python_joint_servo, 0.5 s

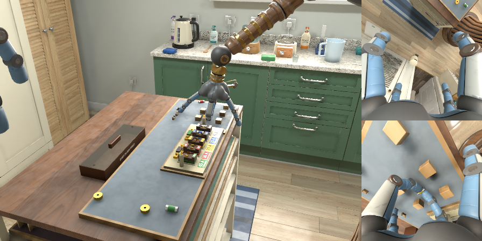R joints 67 79 -129 97 65 -47 -61, 597 -433 18, 13 3 -99, -25 97 0, 4, tips 0 -12 162, 129 0 171, 0 12 162, -130 0 169. L joints -19 101 81 112 -104 -94 -5, 522 552 511, 0 0 -100, 0 -100 0, 195, tips 0 110 179, 110 0 179, 0 -110 179, -110 0 179. Torso joints 566. Base. Camera 92 719 664, 44 -77 -46, -87 -48 -2
right.servo_j([1.165, 1.376, -2.243, 1.701, 1.142, -0.827, -1.058])
right.gripper.move(0.004)
right.move_thumb(0.000, -0.012, 0.162)
right.move_index(0.129, 0.000, 0.171)
right.move_middle(0.000, 0.012, 0.162)
right.move_ring(-0.130, 0.000, 0.169)
left.servo_j([-0.325, 1.767, 1.416, 1.951, -1.809, -1.639, -0.079])
left.gripper.move(0.195)
left.move_thumb(0.000, 0.110, 0.179)
left.move_index(0.110, 0.000, 0.179)
left.move_middle(0.000, -0.110, 0.179)
left.move_ring(-0.110, 0.000, 0.179)
torso.move(0.566)
base.move(0.000, 0.000, 0.000)

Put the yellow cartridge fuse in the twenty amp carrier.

right.servo_j([1.191, 1.450, -2.191, 1.831, 1.160, -0.897, -0.988])
right.gripper.move(0.000)
right.move_thumb(0.000, -0.010, 0.161)
right.move_index(0.122, 0.000, 0.174)
right.move_middle(0.000, 0.008, 0.159)
right.move_ring(-0.121, 0.000, 0.174)
left.servo_j([-0.324, 1.768, 1.416, 1.951, -1.809, -1.638, -0.080])
